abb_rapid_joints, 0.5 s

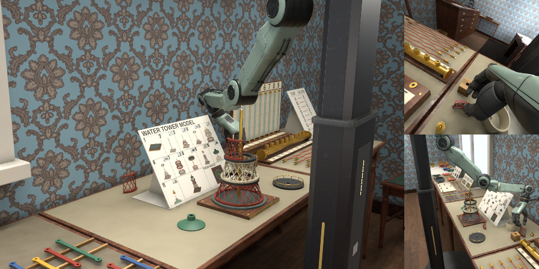R joints 32 39 47 -29 -105 148, 511 -409 859, 10 -25 -96, -99 -6 -8, 24, tips 19 35 149, 31 77 150, 8 78 150, -13 49 79. Torso joints 727. Base. Camera -502 1256 1348, 57 -79 -22, -81 -59 1
MoveAbsJ [31.5,38.9,46.8,-29.4,-104.9,147.9], vmax, fine, tool0;
g_MoveTo 23.7;
Set_thumb [19.3,34.8,148.5];
Set_index [31.1,77.3,150.1];
Set_middle [8.4,77.8,149.8];
Set_ring [-13.5,48.8,79.3];
Set_torso [726.5];
Set_base [0.0,0.0,0.0];

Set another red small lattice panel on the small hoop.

MoveAbsJ [31.7,39.6,43.7,-29.1,-102.8,149.0], vmax, fine, tool0;
g_MoveTo 23.9;
Set_thumb [19.4,34.5,148.5];
Set_index [31.1,77.4,150.1];
Set_middle [8.4,77.8,149.7];
Set_ring [-13.5,48.8,78.5];
Set_base [0.1,0.0,0.0];
